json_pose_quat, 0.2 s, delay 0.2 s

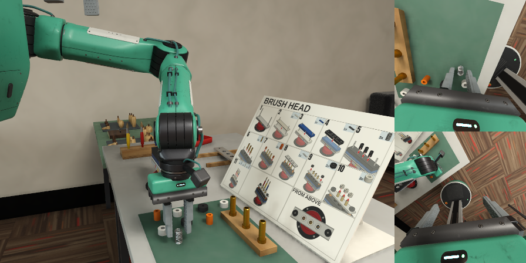R 396 -153 453, 0 0 -100, 0 -100 0, 110. L 511 -9 32, 0 0 -100, -92 -38 0, 29. Base. Camera 574 -592 381, -4 97 -24, 100 4 -1
{"right": {"position": [0.396, -0.153, 0.453], "rotation": [0.000, 1.000, 0.000, -0.001], "gripper": 0.110}, "left": {"position": [0.511, -0.009, 0.032], "rotation": [0.000, 0.831, -0.557, 0.000], "gripper": 0.029}, "base": [0.000, 0.000, 0.000]}

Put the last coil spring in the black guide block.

{"right": {"rotation": [0.001, 1.000, 0.000, -0.001]}, "left": {"rotation": [0.001, 0.831, -0.557, 0.000], "gripper": 0.001}}
